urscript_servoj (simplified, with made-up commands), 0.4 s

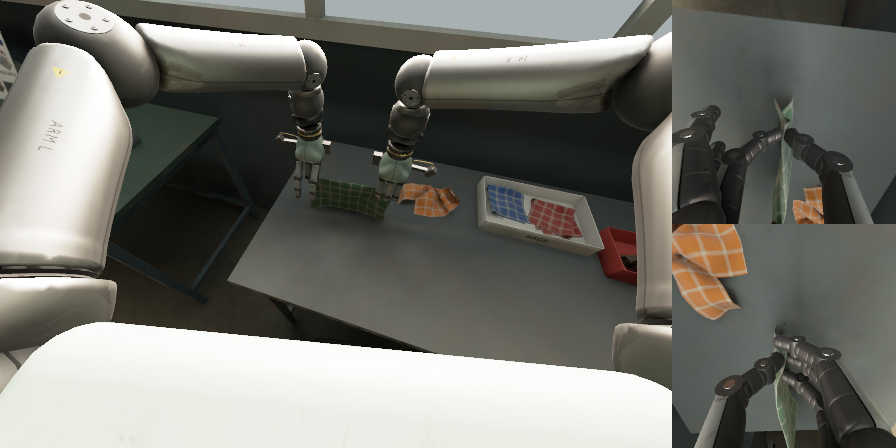R joints 109 19 -116 90 -70 17 -8, 570 -104 953, 1 0 -100, -98 21 -1, 0, tips 0 -8 144, 23 -2 144, 0 10 147, -23 1 145. L joints 107 15 -117 76 -71 21 -42, 620 114 955, 1 0 -100, 98 -22 1, 0, tips 0 9 145, 23 -78 145, 0 -8 147, -23 -78 145. Torso joints 729. Base. Head 5 56. Camera 127 6 1444, 55 5 -83, 9 -100 0
right: servoj([1.9016, 0.3379, -2.0187, 1.5698, -1.2304, 0.3001, -0.1410])
right: rq_move(254)
right: set_thumb([0.000, -0.008, 0.144])
right: set_index([0.023, -0.002, 0.144])
right: set_middle([0.000, 0.010, 0.147])
right: set_ring([-0.023, 0.001, 0.145])
left: servoj([1.8747, 0.2691, -2.0489, 1.3312, -1.2451, 0.3626, -0.7331])
left: rq_move(255)
left: set_thumb([0.000, 0.009, 0.145])
left: set_index([0.023, -0.078, 0.145])
left: set_middle([0.000, -0.008, 0.147])
left: set_ring([-0.023, -0.078, 0.145])
set_torso([0.729])
set_base([0.000, 0.000, 0.0000])
set_head([0.0861, 0.9783])

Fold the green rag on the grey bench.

right: servoj([1.9311, 0.3621, -2.0171, 1.5781, -1.2538, 0.3310, -0.1537])
right: rq_move(255)
right: set_thumb([0.000, 0.001, 0.140])
right: set_middle([0.000, 0.003, 0.145])
right: set_ring([-0.023, -0.001, 0.145])
left: servoj([1.9040, 0.2439, -2.0504, 1.3257, -1.2546, 0.3955, -0.7182])
left: rq_move(254)
left: set_thumb([0.000, -0.002, 0.140])
left: set_middle([0.000, 0.007, 0.140])
set_base([0.000, 0.000, 0.0005])
